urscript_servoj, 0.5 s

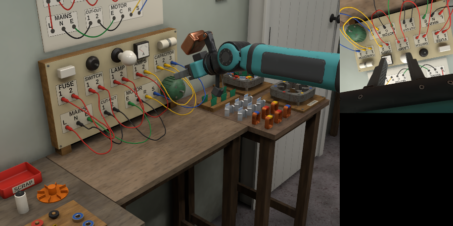R joints 27 -6 100 10 21 -11, 724 -323 292, 83 -35 -42, 39 92 0, 40. Base. Camera 294 852 723, 34 -84 -41, -93 -37 -3
servoj([0.4726, -0.1047, 1.7522, 0.1818, 0.3651, -0.1990])
rq_move(162)
set_base([0.000, 0.000, 0.0000])

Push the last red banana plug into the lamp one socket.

halt
